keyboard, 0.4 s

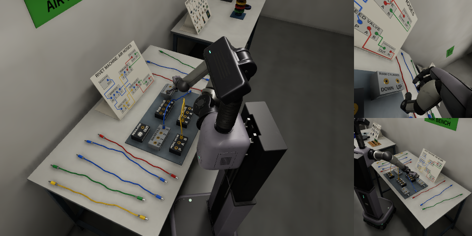R 27 1009 1129, -5 94 33, -23 -33 92, 15, tips 14 20 90, 14 59 91, 5 36 62, -8 34 55. Base. Camera 1118, 3 76 65, 100 -4 0

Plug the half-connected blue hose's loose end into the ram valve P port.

> d11 f5 w26 i2 q22 l13
